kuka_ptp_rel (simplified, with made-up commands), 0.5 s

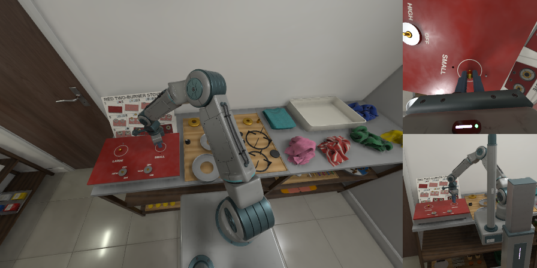R joints -16 47 35 97 -34 48 -44, 472 350 103, -1 0 -100, 94 35 -1, 13. Torso joints 553. Base. Camera 0 144 759, 63 -6 -78, -9 -100 0

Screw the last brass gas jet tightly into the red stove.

PTP_REL {A1 -0.41, A2 1.04, A3 -0.69, A4 -0.07, A5 -0.59, A6 -1.00, A7 0.31}
GRIP(0.0)
